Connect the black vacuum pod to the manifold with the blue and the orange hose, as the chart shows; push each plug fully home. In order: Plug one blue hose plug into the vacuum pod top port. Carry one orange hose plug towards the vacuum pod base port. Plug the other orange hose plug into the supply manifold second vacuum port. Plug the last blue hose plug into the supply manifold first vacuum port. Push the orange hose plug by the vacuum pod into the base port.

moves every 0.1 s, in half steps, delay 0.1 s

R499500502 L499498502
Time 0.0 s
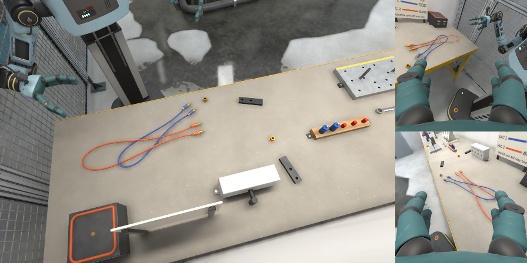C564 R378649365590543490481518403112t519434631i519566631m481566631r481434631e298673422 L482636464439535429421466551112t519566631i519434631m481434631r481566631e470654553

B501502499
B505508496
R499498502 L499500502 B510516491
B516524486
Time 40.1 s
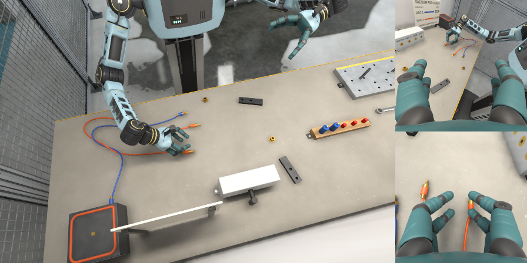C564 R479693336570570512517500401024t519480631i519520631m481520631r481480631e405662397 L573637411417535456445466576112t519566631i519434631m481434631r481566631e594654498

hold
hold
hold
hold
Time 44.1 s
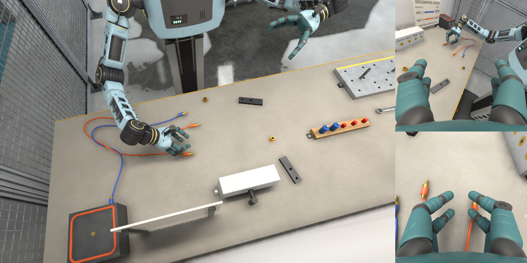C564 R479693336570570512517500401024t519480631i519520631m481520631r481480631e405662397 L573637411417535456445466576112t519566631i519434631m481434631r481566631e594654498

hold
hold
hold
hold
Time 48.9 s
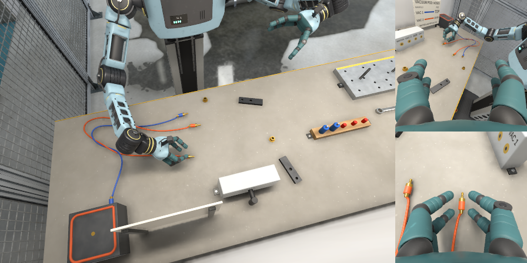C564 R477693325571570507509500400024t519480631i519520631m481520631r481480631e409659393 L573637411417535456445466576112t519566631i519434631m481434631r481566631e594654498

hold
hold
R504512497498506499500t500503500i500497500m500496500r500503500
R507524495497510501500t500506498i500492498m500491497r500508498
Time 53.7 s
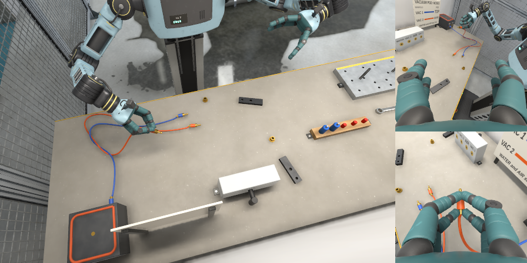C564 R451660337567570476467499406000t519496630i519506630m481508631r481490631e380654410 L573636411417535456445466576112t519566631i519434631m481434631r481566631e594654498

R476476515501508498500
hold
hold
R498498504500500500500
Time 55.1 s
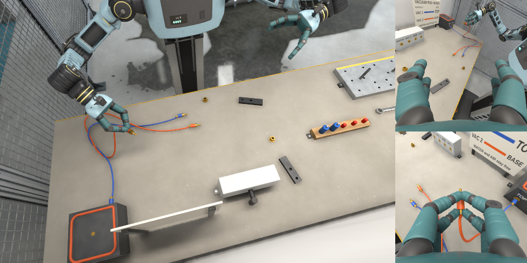C564 R430656335561569460446499416000t519496630i519506630m481508631r481490631e372651421 L573636411417535456445466576112t519566631i519434631m481434631r481566631e594654498

R383528447498544499500
R390536439498544499500
R400548433497544501500
R409558429497544501500
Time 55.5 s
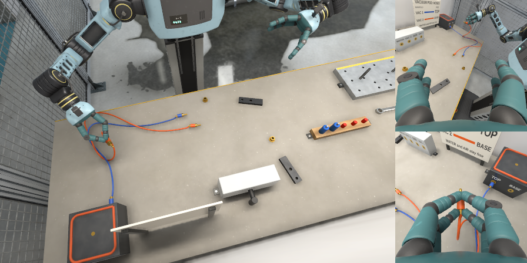C564 R412659326551568447428500430000t519496630i519506630m481508631r481490631e371652424 L573636411417535456445466576112t519566631i519434631m481434631r481566631e594654498

R421566424496544500500
R430572419496544498500e523518474
R440576413496544498500e530520464
R450578410496546500500e541524454
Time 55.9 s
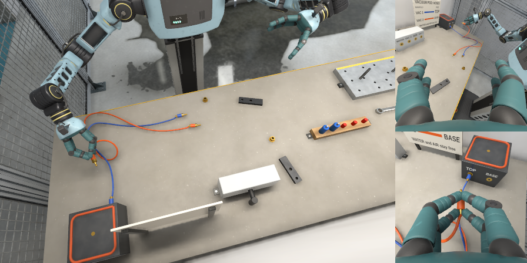C564 R399668314539567437415500448000t519496630i519506630m481508631r481490631e372653422 L573636411417535456445466576112t519566631i519434631m481434631r481566631e594654498

R462580410496544500500
R474578409497542501500
R487570414497532501500
R497562421
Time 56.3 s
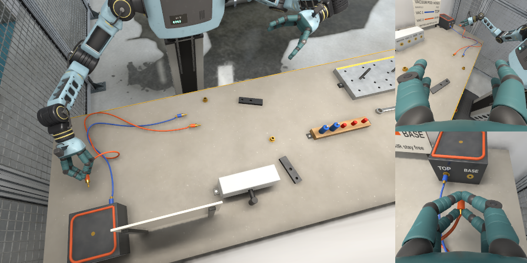C564 R392680300524566429405501468000t519496630i519506630m481508631r481490631e379657415 L573636411417535456445466576112t519566631i519434631m481434631r481566631e594654498

R505550435497512501500
R508538447
R508524468
R505512482
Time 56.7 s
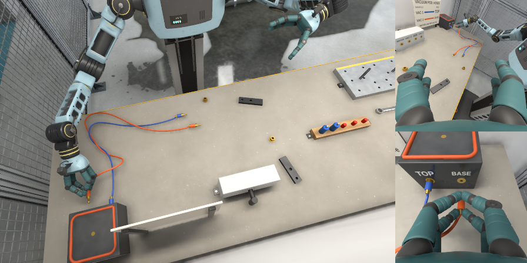C564 R391689289518565427403501477000t519496630i519506630m481508631r481490631e387657406 L573636411417535456445466576112t519566631i519434631m481434631r481566631e594654498

R504504493499500502500
hold
hold
hold
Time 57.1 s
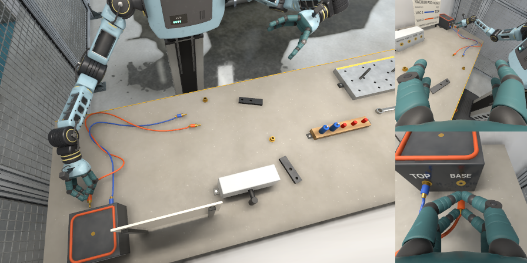C564 R392691286517565426403500477000t519496630i519506630m481508631r481490631e389657403 L573636411417535456445466576112t519566631i519434631m481434631r481566631e594654498

hold
hold
R496504516
R494508528502500501500
R490516544506500501500
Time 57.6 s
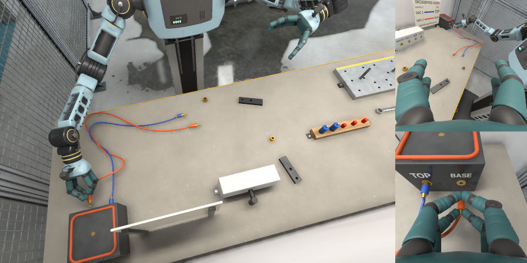C564 R392691287517565426403500477000t519496630i519506630m481508631r481490631e389657404 L573636411417535456445466576112t519566631i519434631m481434631r481566631e594654498

R489522555508500502500e476516541
R489530555508500502500
R491536547506500501500
R492534532506500501500
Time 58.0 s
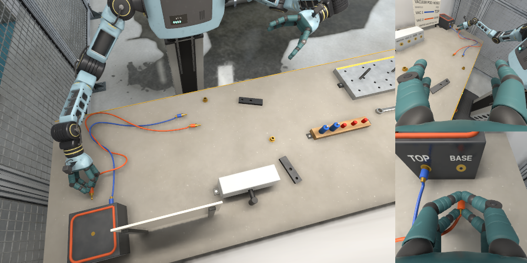C564 R390695294516568428403499478000t519496630i519506630m481508631r481490631e385659410 L573636411417535456445466576112t519566631i519434631m481434631r481566631e594654498

R496532520
R497522510
hold
hold
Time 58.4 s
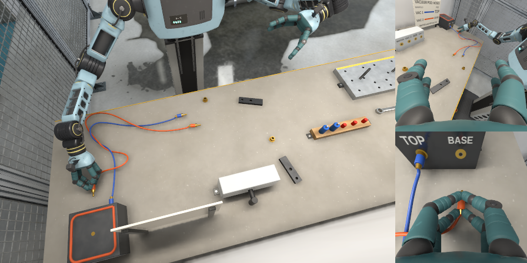C564 R389700298516570430403500478000t519496630i519506630m481508630r481490631e384661413 L573636411417535456445466576112t519566631i519434631m481434631r481566631e594654498

hold
hold
hold
hold
hold
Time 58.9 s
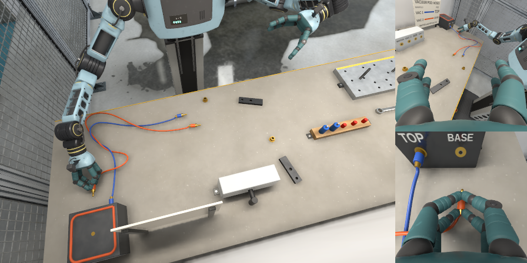C564 R389700298516570430403500478000t519496630i519506630m481508630r481490631e384661413 L573636411417535456445466576112t519566631i519434631m481434631r481566631e594654498

hold
Rt500515491i500475484m500474484r500527483
Rt500500498i500493495m500492495r500510494
Rt500486501i500511500m500509500r500493499
Rt500484501i500514501m500513500r500489500
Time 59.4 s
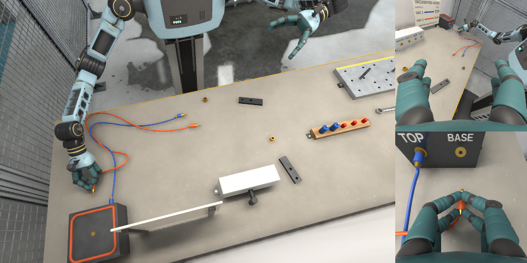C564 R389700298516570430403500478000t519494629i519506630m481509630r481490631e384661413 L573636411417535456445466576112t519566631i519434631m481434631r481566631e594654498

Rt500487502m500513501r500488501
Rm500512501r500490501
Rm500504501r500493501
R501498503m500500501r500495500
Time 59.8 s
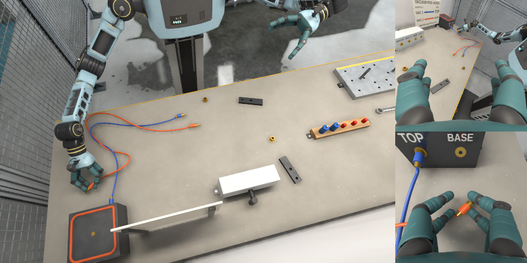C564 R389700297516570430403500478023t519480631i519519631m481522631r481479631e384661412 L573636411417535456445466576112t519566631i519434631m481434631r481566631e594654498

R501486503m500498500
R502470501r500498500
R500460500502500501500
R500456500r500501501
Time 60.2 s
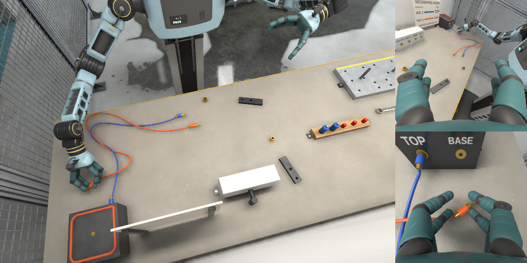C564 R389698298516570430403500478024t519480631i519520631m481521631r481476631e384661413 L573636411417535456445466576112t519566631i519434631m481434631r481566631e594654498

R499466502r500502501
R499478502r500503500
Rr500503500
hold
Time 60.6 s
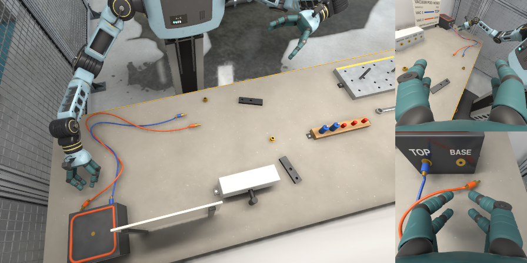C564 R389693297516571431403499478024t519480631i519520631m481521631r481478631e382659412 L573636411417535456445466576112t519566631i519434631m481434631r481566631e594654498

hold
Rr500501500
hold
hold
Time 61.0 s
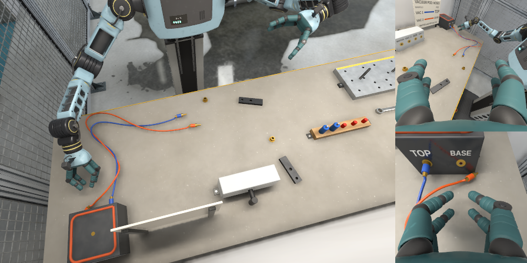C564 R389693297516571431403500478024t519480631i519520631m481521631r481479631e382659412 L573636411417535456445466576112t519566631i519434631m481434631r481566631e594654498

R502498501
hold
hold
hold
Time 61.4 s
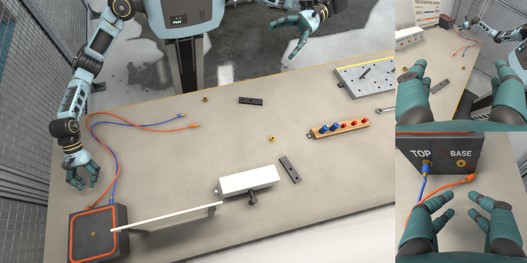C564 R390693297516570431403500478024t519480631i519520631m481521631r481479631e382659412 L573636411417535456445466576112t519566631i519434631m481434631r481566631e594654498

hold
hold
hold
hold
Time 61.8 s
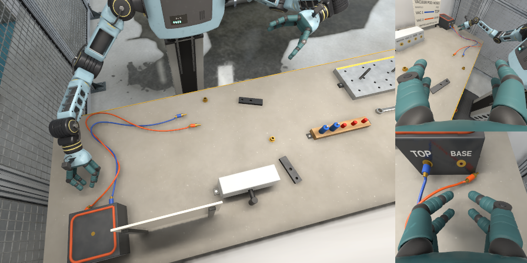C564 R390693297516570431403500477024t519480631i519520631m481521631r481479631e382659412 L573636411417535456445466576112t519566631i519434631m481434631r481566631e594654498

hold
hold
hold
hold
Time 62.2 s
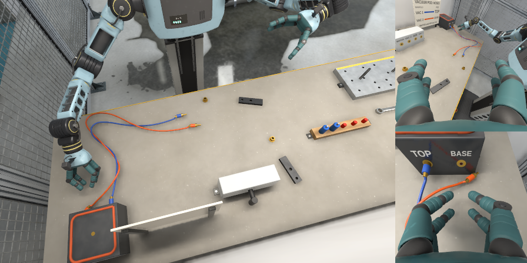C564 R390693297516570431403500477024t519480631i519520631m481521631r481479631e382659412 L573636411417535456445466576112t519566631i519434631m481434631r481566631e594654498

hold
hold
hold
hold
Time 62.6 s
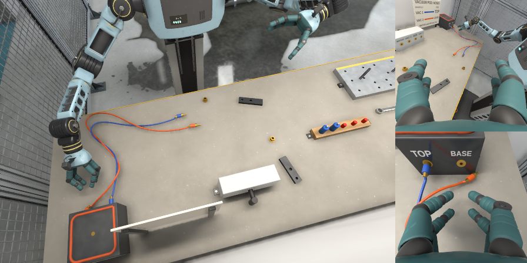C564 R390693297516570431403500477024t519480631i519520631m481521631r481479631e382659412 L573636411417535456445466576112t519566631i519434631m481434631r481566631e594654498

hold
hold
hold
hold
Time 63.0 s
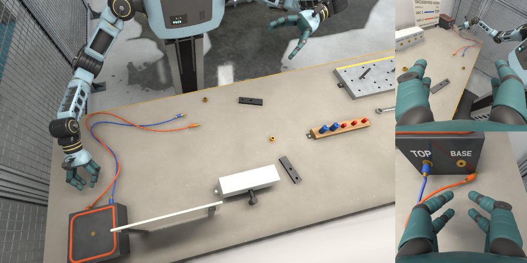C564 R390693297516570431403500477024t519480631i519520631m481521631r481479631e382659412 L573636411417535456445466576112t519566631i519434631m481434631r481566631e594654498

hold
hold
hold
hold
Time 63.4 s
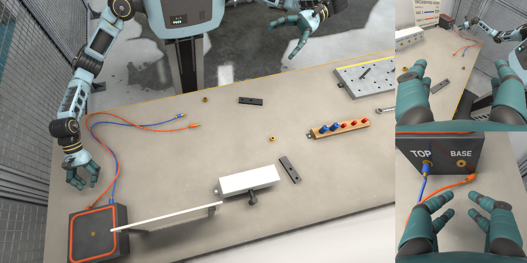C564 R390693297516570431403500477024t519480631i519520631m481521631r481479631e382659412 L573636411417535456445466576112t519566631i519434631m481434631r481566631e594654498

hold
hold
hold
hold
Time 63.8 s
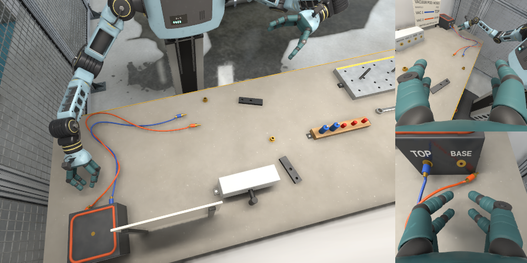C564 R390693297516570431403500477024t519480631i519520631m481521631r481479631e382659412 L573636411417535456445466576112t519566631i519434631m481434631r481566631e594654498

hold
hold
hold
hold
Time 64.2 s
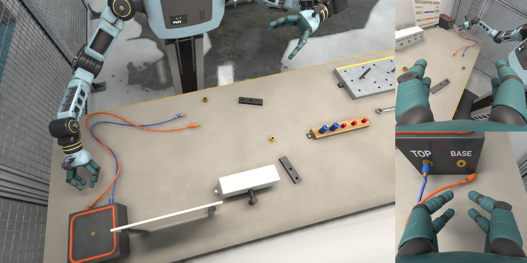C564 R390693297516570431403500477024t519480631i519520631m481521631r481479631e382659412 L573636411417535456445466576112t519566631i519434631m481434631r481566631e594654498

hold
hold
hold
hold
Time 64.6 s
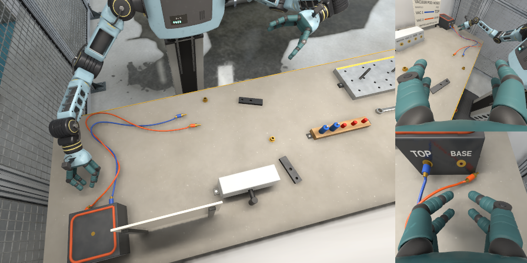C564 R390693297516570431403500477024t519480631i519520631m481521631r481479631e382659412 L573636411417535456445466576112t519566631i519434631m481434631r481566631e594654498

hold
hold
hold
hold
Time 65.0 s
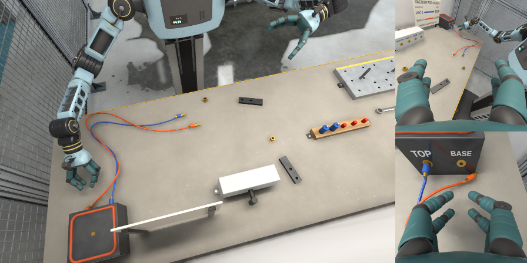C564 R390693297516570431403500477024t519480631i519520631m481521631r481479631e382659412 L573636411417535456445466576112t519566631i519434631m481434631r481566631e594654498

hold
hold
hold
hold
